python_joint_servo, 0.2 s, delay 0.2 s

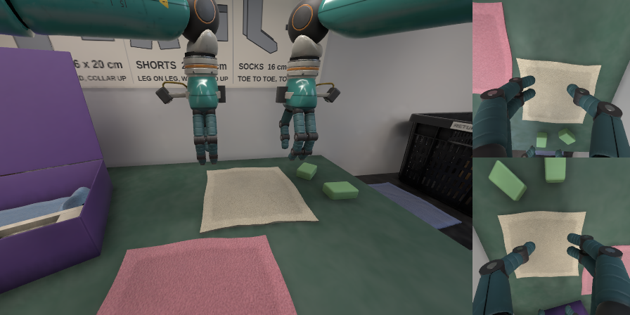R joints 88 40 -70 71 87 -89 -138, 557 -128 134, -1 0 -100, -99 -12 1, 50, tips 0 -34 145, 12 33 147, -12 33 146. L joints 87 33 -65 73 -98 93 65, 536 62 136, 0 -1 -100, 99 14 0, 50, tips 0 34 146, 12 -33 147, -12 -33 147. Torso joints 480. Base. Head 0 24. Camera 201 0 269, 91 0 -41, 0 -100 0
right.servo_j([1.540, 0.701, -1.222, 1.239, 1.525, -1.558, -2.413])
right.gripper.move(0.050)
right.move_thumb(0.000, -0.034, 0.145)
right.move_index(0.012, 0.033, 0.147)
right.move_middle(-0.012, 0.033, 0.146)
left.servo_j([1.518, 0.570, -1.126, 1.277, -1.713, 1.625, 1.134])
left.gripper.move(0.050)
left.move_thumb(0.000, 0.034, 0.146)
left.move_index(0.012, -0.033, 0.147)
left.move_middle(-0.012, -0.033, 0.147)
torso.move(0.480)
base.move(0.000, 0.000, 0.000)
head.move(-0.001, 0.420)

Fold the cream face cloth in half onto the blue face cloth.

right.servo_j([1.452, 0.571, -1.250, 0.994, 1.446, -1.438, -2.553])
right.move_index(0.012, 0.032, 0.146)
right.move_middle(-0.012, 0.032, 0.146)
left.servo_j([1.452, 0.444, -1.193, 1.043, -1.786, 1.491, 1.014])
